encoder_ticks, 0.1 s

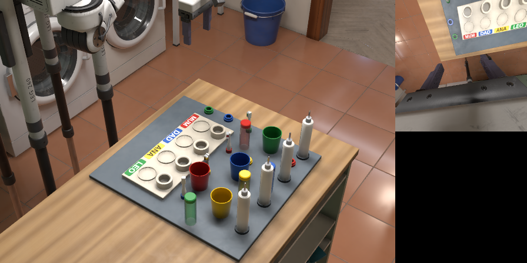R joints -97 111 59 122 55 103 144, 529 158 310, 0 0 -100, 2 -100 0, 85. Torso joints 667. Base. Camera 1347 -955 1151, -45 61 -66, 81 59 -1
940,3309,2717,3434,2673,3218,3689,85,667,0,0,2048

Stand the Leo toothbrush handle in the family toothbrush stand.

1052,3320,2765,3358,2712,3221,3621,45,667,0,0,2048
